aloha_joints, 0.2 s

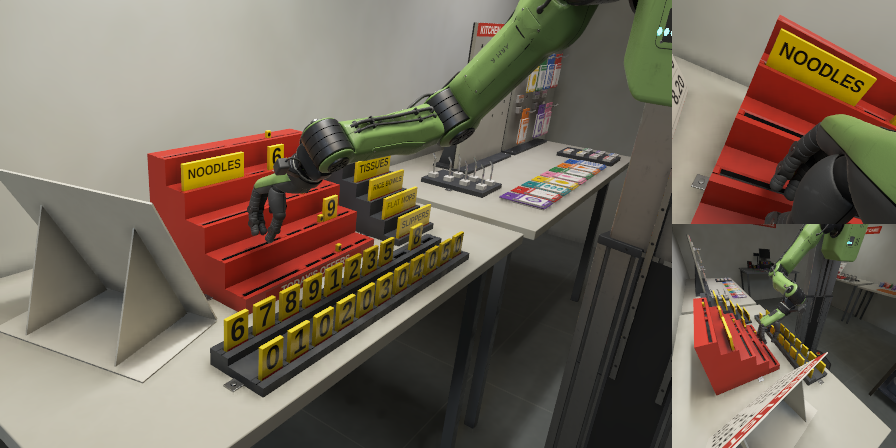R joints -6 42 96 -85 97, 399 -512 138, 13 -7 -99, 3 -100 7, 19, tips 15 30 124, 24 64 126, 6 64 125, -10 40 66. Torso joints 841. Base. Camera 881 291 526, -58 -73 -36, -79 61 7
[-0.105, 0.731, 1.683, -1.487, 1.697, 0.19, 0.015, 0.030, 0.124, 0.024, 0.064, 0.126, 0.006, 0.064, 0.125, -0.010, 0.040, 0.066, 0.841, 0.000, 0.000, 0.000]

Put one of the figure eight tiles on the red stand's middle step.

[-0.150, 0.709, 1.698, -1.427, 1.774, 0.20, 0.015, 0.030, 0.124, 0.024, 0.064, 0.126, 0.006, 0.063, 0.125, -0.010, 0.040, 0.066, 0.841, 0.000, 0.000, 0.000]
